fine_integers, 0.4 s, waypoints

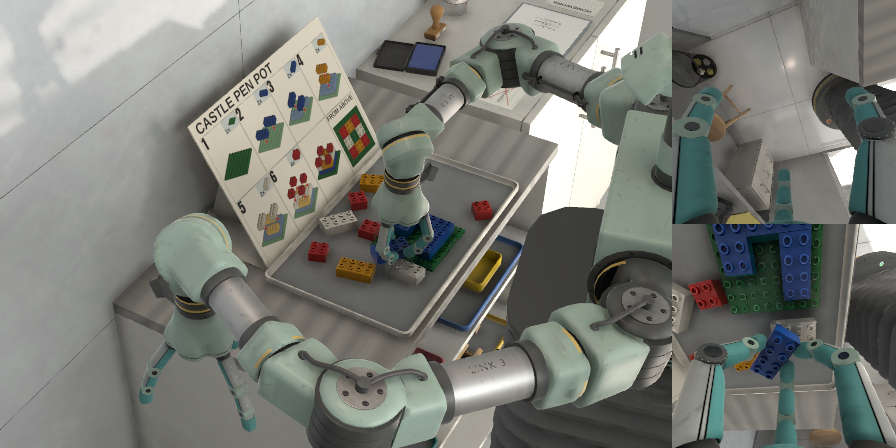R 442 -205 869, 3 -3 -100, -66 75 -4, 28, tips 0 -30 147, 14 12 144, -13 12 143. L 552 329 1058, 0 0 -100, 0 -100 0, 142, tips 0 82 147, 71 -41 147, -71 -41 147. Base. Camera 88 1199 2171, 24 -72 -65, -95 -31 0
44213,-20505,86886,-10947,29290,-616,2810,0,-3019,14671,1391,1249,14355,-1253,1186,14303,55192,32946,105816,31400,10,-30,14210,0,8200,14657,7109,-4106,14652,-7109,-4104,14653,0,0,0

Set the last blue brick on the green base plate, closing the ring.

44751,-25941,86548,918,31334,-977,1335,0,-1660,14229,1191,249,14055,-1253,286,14103,55184,32953,105808,31395,9,-38,14210,0,8202,14656,7109,-4106,14652,-7110,-4105,14652,12,13,2
